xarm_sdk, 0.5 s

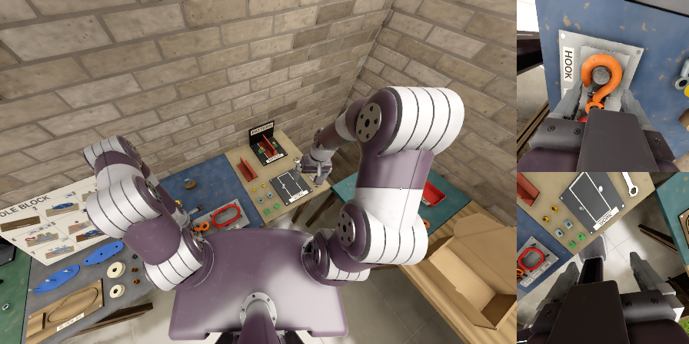R 357 -209 286, 0 0 -100, 0 -100 0, 94. L 218 305 63, -1 0 -100, 87 49 -1, 71. Base. Camera 11 0 885, 53 -1 -85, -2 -100 0
right.set_servo_cartesian([356.7, -208.7, 286.3, -180.0, 0.1, 0.1])
right.set_gripper_position(850)
left.set_servo_cartesian([218.4, 305.1, 62.8, -179.6, -0.2, 119.0])
left.set_gripper_position(644)
base.move(0.0, 0.0, 0.0)

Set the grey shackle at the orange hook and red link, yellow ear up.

right.set_servo_cartesian([356.6, -208.8, 286.4, -179.9, 0.0, 0.0])
left.set_servo_cartesian([296.5, 365.1, 84.5, -179.5, -0.2, 127.8])
left.set_gripper_position(452)
base.move(0.0, -0.2, 0.0)
